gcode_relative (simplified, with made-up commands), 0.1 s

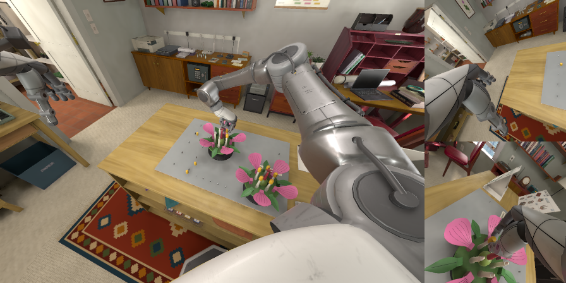R 615 -349 171, -1 2 -100, -68 -73 -1, 5, tips 16 35 134, 19 64 136, 7 48 68, -12 47 60. L 587 192 483, 0 0 -100, -100 0 0, 104, tips 9 10 133, 25 -112 135, 6 -113 135, -11 -113 131. Base. Head -25 47. Camera 130 -34 694, 62 -29 -73, -42 -91 0

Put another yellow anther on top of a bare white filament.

T1 G91 G1 X0.1 Y0.1 Z2.1 A0.0 B0.0 C0.0 S12.3
T1 M100 (thumb) -1.0 -4.2 0.8
T1 M100 (index) -1.0 4.3 1.0
T1 M100 (middle) 0.0 -1.0 2.6
T1 M100 (ring) -0.5 -0.3 2.6
